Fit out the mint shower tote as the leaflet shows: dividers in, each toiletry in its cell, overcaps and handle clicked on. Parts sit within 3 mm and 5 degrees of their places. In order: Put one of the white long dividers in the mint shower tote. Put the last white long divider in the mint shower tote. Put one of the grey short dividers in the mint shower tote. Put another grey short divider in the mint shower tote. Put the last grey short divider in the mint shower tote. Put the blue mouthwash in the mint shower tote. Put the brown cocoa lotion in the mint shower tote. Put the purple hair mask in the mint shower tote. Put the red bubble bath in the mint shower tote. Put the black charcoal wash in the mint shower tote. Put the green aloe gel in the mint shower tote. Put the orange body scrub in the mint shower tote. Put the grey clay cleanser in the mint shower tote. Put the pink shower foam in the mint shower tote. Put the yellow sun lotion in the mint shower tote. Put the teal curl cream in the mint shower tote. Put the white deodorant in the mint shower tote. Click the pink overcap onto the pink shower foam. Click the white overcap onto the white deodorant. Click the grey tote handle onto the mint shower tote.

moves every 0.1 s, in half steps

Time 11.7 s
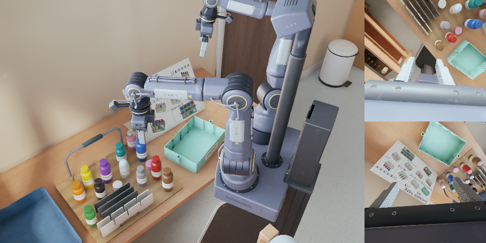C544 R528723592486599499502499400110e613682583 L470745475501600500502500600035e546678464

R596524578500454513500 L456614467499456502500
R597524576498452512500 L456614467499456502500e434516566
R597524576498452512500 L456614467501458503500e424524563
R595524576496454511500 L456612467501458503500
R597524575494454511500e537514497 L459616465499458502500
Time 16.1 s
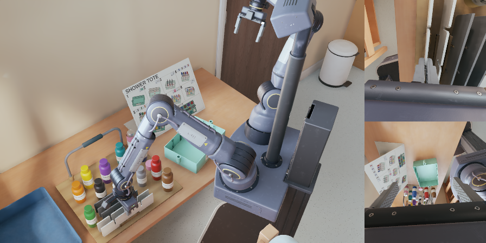C544 R580737635476592470578500437110e629685582 L449836459500600500434500575003e488715485

L504406506
L508392513e561438520
L517386531500498500500e573434528
L527394551500496500500e580438531
L537414571500494500500e582450538
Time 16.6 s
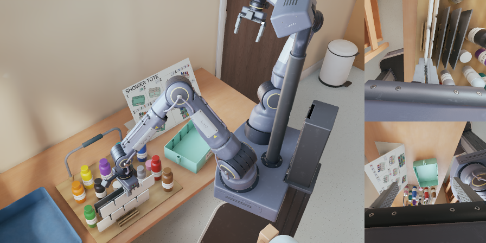C544 R580737635476592470578500437110e629685582 L452809466499600500433499574003e506698490

L546436589500494500500
L552460604501494498500
L554478609501494498500
L561490609500492500500
L564494606500492500500
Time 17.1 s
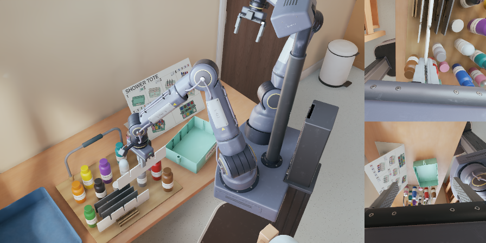C544 R580737635476592470578500437110e629685582 L466799494499600500428500570003e526691502

L569496603500494500500e572502551
L574498601501494498500e575506548
L579500598503492499500e580506539
L585500594502492501500
L585500585500494500500
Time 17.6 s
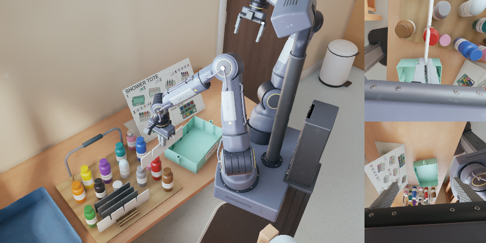C544 R580737635476592470578500437110e629686582 L486798521499600500424500565003e548692514

L590502583501494498500
L594504580503492499500
L595506576502492501500
L597510575500494500500e583524515
L596518574501494498500e577530517
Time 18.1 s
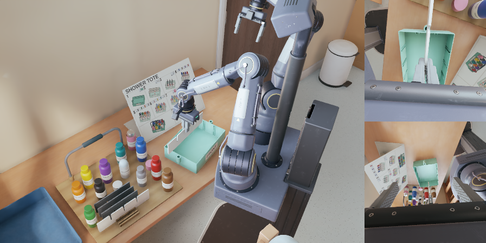C544 R580737635476592470578500437110e629686582 L511800544499600500420500559003e570696519

L587534567501494498500
L573546554502496501500
L547550535502498501500
L522544516
L505526504
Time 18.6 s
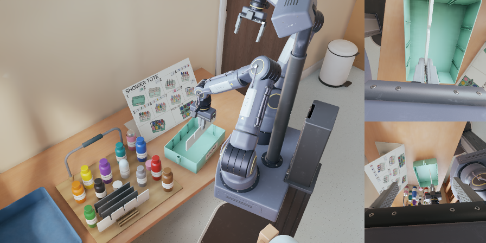C544 R580737635476592470578500437110e629686582 L528812557499600500418500557003e580705525

L501508498
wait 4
L499498497
hold
L499498497
hold
hold
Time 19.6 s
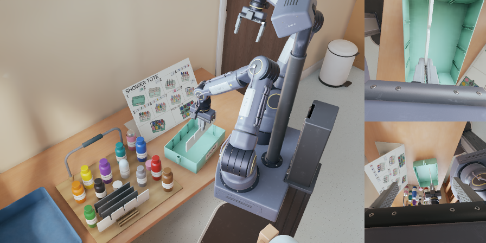C544 R580737635476592470578500437110e629686582 L527813557500600500418500557003e580705525

L499522496
L497544495500498500500
L497544497
L499532497e494518519
L501526498e494516517
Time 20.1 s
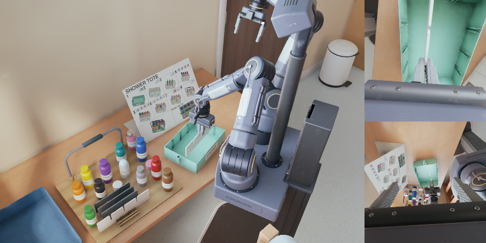C544 R580737635476592470578500437110e629686582 L527821557500600500417500556003e577709530

L501526496e492516516
L499532497e490518518
L501540498e487522519
L501550498e484528524
L501552498e481530525
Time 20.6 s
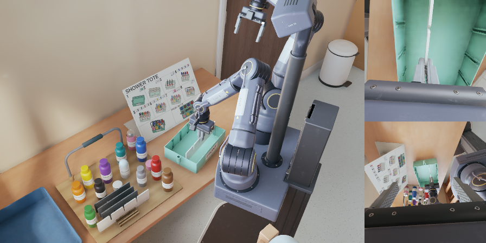C544 R580737635476592470578500437110e629685582 L527832556500600500417500556003e574714535

L501544498e482526522
L501530498e489520515
L499514496e496510507
hold
L501500498
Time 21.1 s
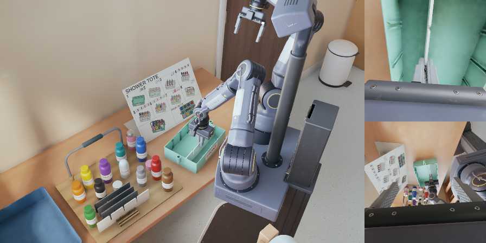C544 R580737635476592470578500437110e629685582 L527839556500600500417500556003e571718538

hold
L501502498500500500511
hold
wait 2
L501500498
hold
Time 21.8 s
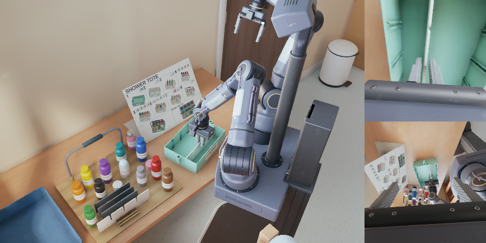C544 R580737635476592470578500437110e629685582 L527839556500600500417500556014e571719539

L501492498
L501468498
L496440492
L476422471500502500500
L454420447500504500500
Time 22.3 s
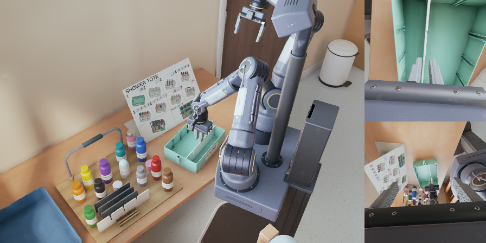C544 R580737635476592470578500437110e629685582 L523826553500600500418500557014e572711533

L432438425500506500500e459448465
L420460410500508500500e437460475
L416472405500508500500e424464475
L412472403500508500500
L414472404498508499500
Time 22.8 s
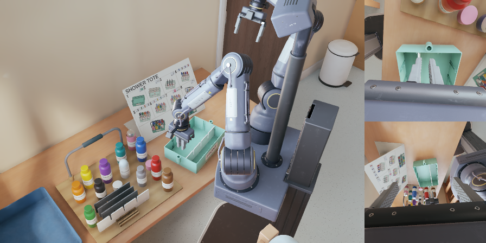C544 R580737635476592470578500437110e629685582 L501815529500600501422500563014e555699524

L415472402497508501500
L416474405499508502500
L416474405499506502500e427488461
L413474401500506500500e427494461
L413476401498508499500
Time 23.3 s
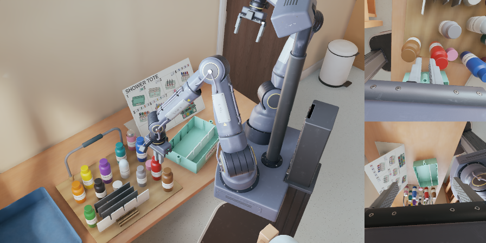C544 R580737635476592470578500437110e629685582 L478809503500600501427500568014e534694512

L416478405497508501500
L413478401499508502500
L413482401500508500500
L415484402500508500500
L417492407499506502500e432524458
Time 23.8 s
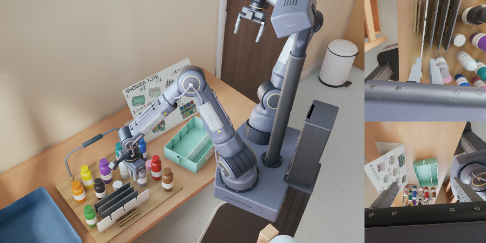C544 R580737635476592470578500437110e629685582 L455804477500600500432500573014e514695498

L425500416499506502500e434532465
L444512435
L465522459500504500500
L485516482
hold
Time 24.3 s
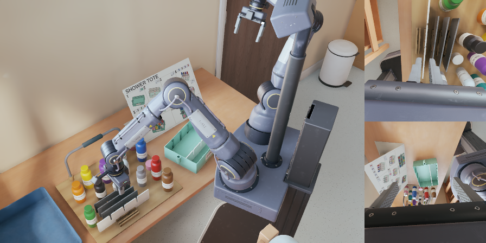C544 R580737635476592470578500437110e629685582 L444807464500600500435500576014e501702491

hold
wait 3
L503500499
hold
hold
L503524499
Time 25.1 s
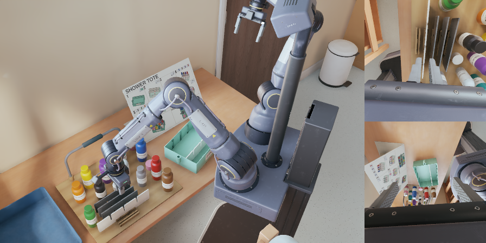C544 R580737635476592470578500437110e629685582 L444807465500600500434500576014e501702491

L503552499
L503576499
L501586498
L501590498
L501584498e461552502
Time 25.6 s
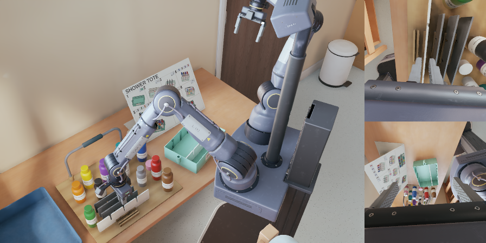C544 R580737635476592470578500437110e629685582 L444827465500600500434500576014e492712491

L503568499
L503550499499500502486
L501524498
L501506498
hold
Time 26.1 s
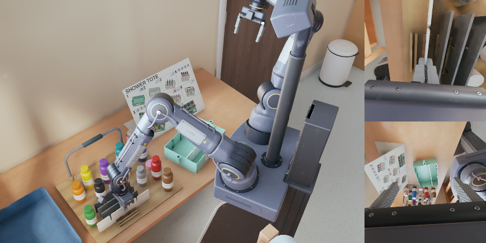C544 R580737635476592470578500437110e629685582 L444838465500600499434500575004e487720491

hold
hold
L503470499
L502438501
L503408503
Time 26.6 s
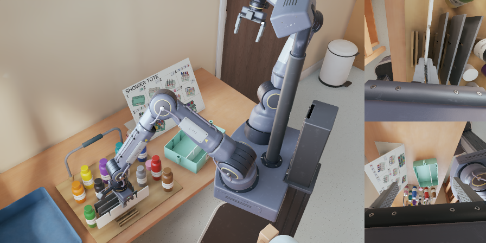C544 R580737635476592470578500437110e629685582 L444830465499600500434500576003e490715491

L508388507501498498500
L515376518e566432516
L525382532500498500500e575436521
L538396551500496500500e584440526
L551414568500494500500e589450530
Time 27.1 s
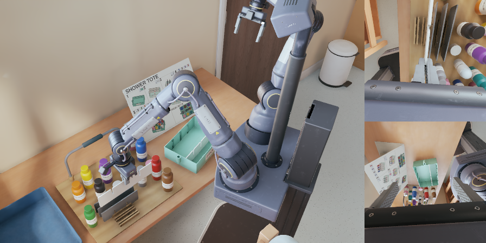C544 R580737635476592470578500437110e629685582 L450800474499600500432499574003e508698495

L562438586500494500500e590462539
L569464597500494500500
L575486603499492497500
L575498603501492498500
L574504601500492500500
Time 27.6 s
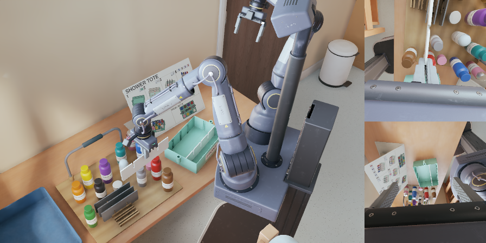C544 R580737635476592470578500437110e629685582 L469794501499600500427500569003e532691506

L574504601500492500500e575506546
L574506601500494500500e575512546
L573508602502494501500e575516542
L572508600503492499500e570520536
L574508601501492498500
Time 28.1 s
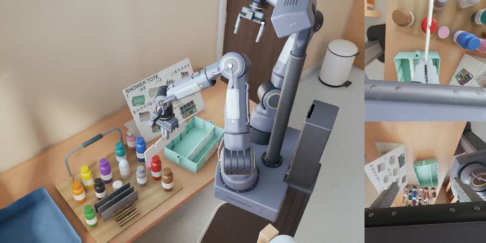C544 R580737635476592470578500437110e629685582 L489796529499600499423500563003e552694518

L574510601500494500500
L573512598502494501500
L573518598502492501500
L569526597500492500500e552542534
L563542589501494498500e542548539
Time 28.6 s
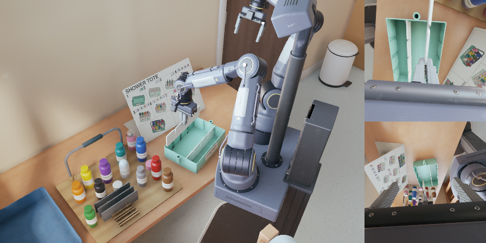C544 R580737635476592470578500437110e629685582 L508802556499600498419500558003e569703527

L554554573503496499500e528548537
L535554546
L515544520502498501500
L503526503
hold
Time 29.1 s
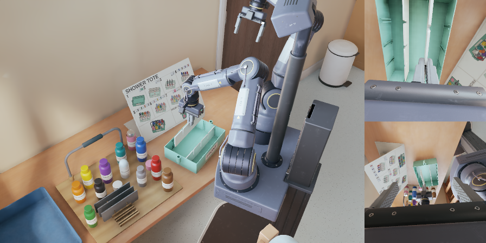C544 R580737635476592470578500437110e629685582 L514813565499600499417500556003e572712534

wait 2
L501498498
L501502498
L501522498
L501540498
L501540498
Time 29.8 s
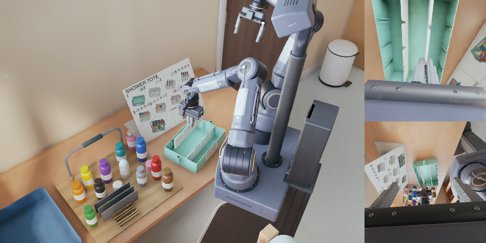C544 R580737635476592470578500437110e629685582 L514817566499600499417500556003e571714536

L501532496
L501526496
L501528496
L499532497e495522515
L499538497e494526517
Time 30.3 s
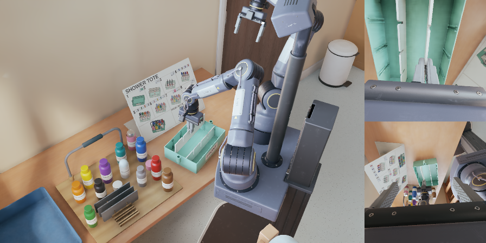C544 R580737635476592470578500437110e629685582 L514826565499600499417500556003e569719539

L501548498
L501554498
L501544498
L501530498
L501514498
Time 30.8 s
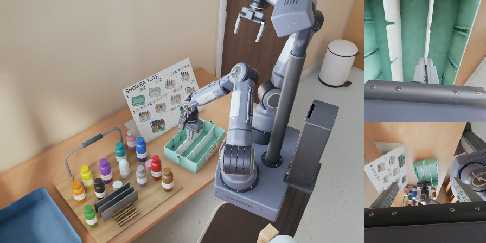C544 R580737635476592470578500437110e629685582 L514839566499600499417500556003e566725543

hold
hold
L501498498
hold
hold
hold
L501498498500500500511
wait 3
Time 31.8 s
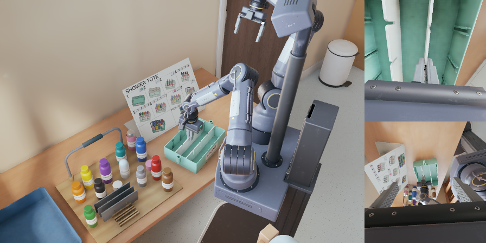C544 R580737635476592470578500437110e629685582 L514839566499600499417500556009e566726543

hold
hold
L501488496
L501462496
L496432492
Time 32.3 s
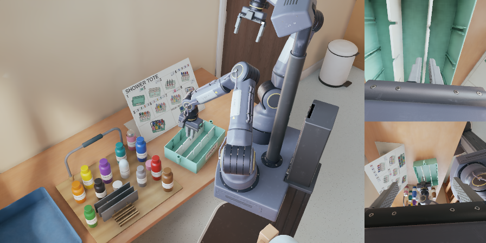C544 R580737635476592470578500437110e629685582 L514833565499600499417500556014e567723542

L486406479500502500500
L468398458500504500500e501436460
L447418432500504500500e478444463
L430442412500506500500e456450467
L422466398500508500500e435458472
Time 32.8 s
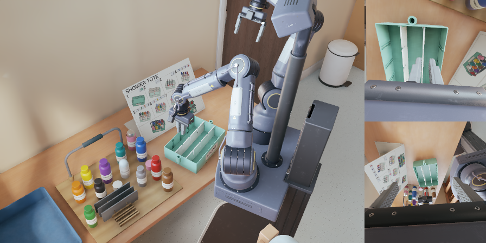C544 R580737635476592470578500437110e629685582 L501813549499600500420499560014e563708532

L422482398500508500500e428468476
L419488395500508500500e420474473
L419490395500508500500
L421490396498508499500
L419490395498508499500
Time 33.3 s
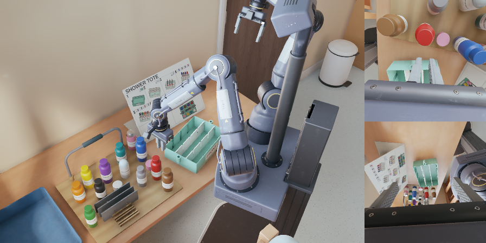C544 R580737635476592470578500437110e629685582 L480810522500600500425500566014e541700523

L420492398500508500500e420494463
L417492394499508502500
L419492395499508502500
L419492395500508500500
L419494395500506500500
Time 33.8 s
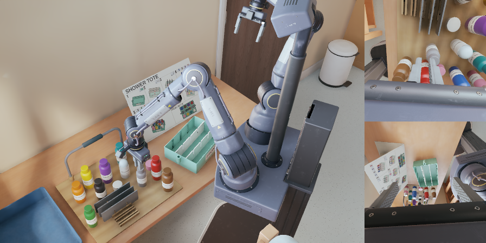C544 R580737635476592470578500437110e629685582 L457808493500600500430500571014e518699510

L422496400500506500500e425520452
L425496403499508502500e431524454
L434496413499508502500e441524457
L451498433
L470498458500502500500
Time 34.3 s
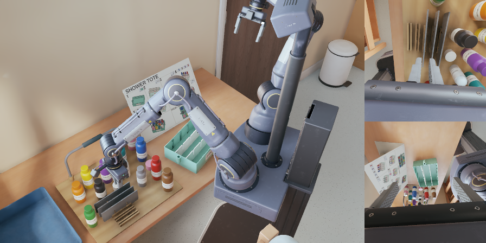C544 R580737635476592470578500437110e629685582 L440807472500600500434500575014e501705498

L487498481
L496498492
hold
hold
L503526499
L501554498
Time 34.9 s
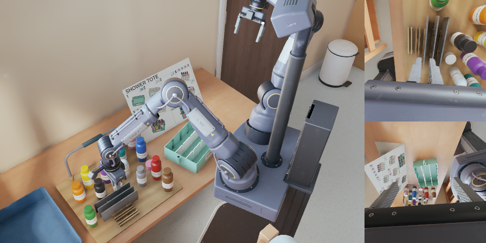C544 R580737635476592470578500437110e629685582 L439809470500600500434500575014e499707496

L500574500
L501584498
L501590498
L501584498e465552503
L503570499e472546503
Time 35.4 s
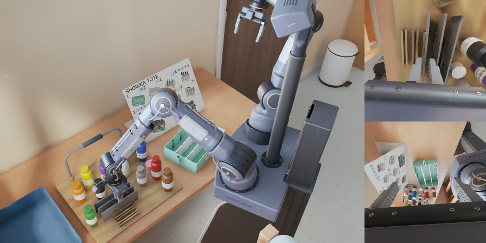C544 R580737635476592470578500437110e629685582 L439832470500600500434500575014e489719496

L503548499501500503486e481532500
L503526499e490516499
L501506498500500500500e496506499
hold
hold
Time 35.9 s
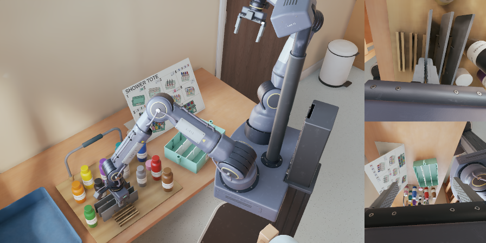C544 R580737635476592470578500437110e629685582 L439839470500600500434500575003e486723496

hold
hold
hold
L503468499
L502434501
L505402504500502500500
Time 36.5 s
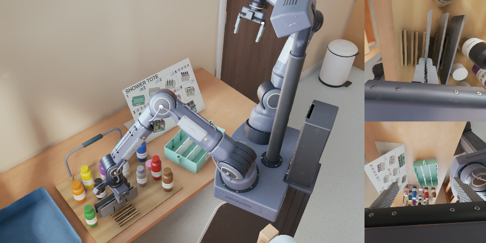C544 R580737635476592470578500437110e629685582 L439829470500600500434500575003e489719496

L513384511500506500500
L529380527500514500500e571424513
L544390544500522500500e580428518
L563412565498532499500
L577438578499540497500
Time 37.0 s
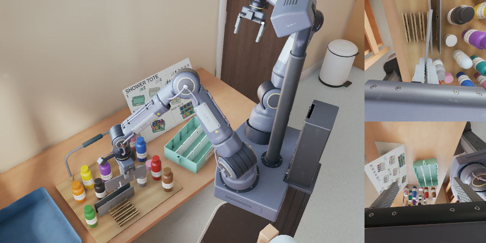C544 R580737635476592470578500437110e629685582 L450802482499600500451500587003e509699499

L585468587501544498500
L591484594501548498500
L594494597500548500500e582472519
L593496594500548500500e578480520
L591498594500546500500
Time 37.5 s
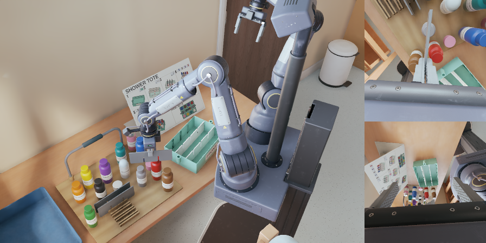C544 R580737635476592470578500437110e629685582 L474798508499600500492500600003e532689503

L592500596500548500500
L591504594501548498500
L590506591501546498500
L590508591500546500500e553504520
L590516591500546500500e548510527
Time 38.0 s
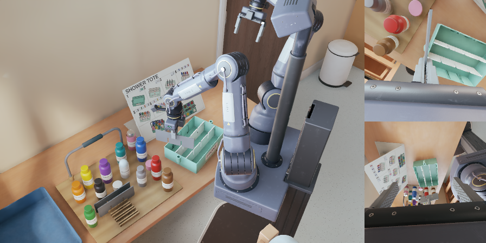C544 R580737635476592470578500437110e629685582 L499800534499600499536501593003e548687507

L582532582501542498500e532518536
L568548569503536499500
L542554544503522499500
L519548519503510499500
L507528504
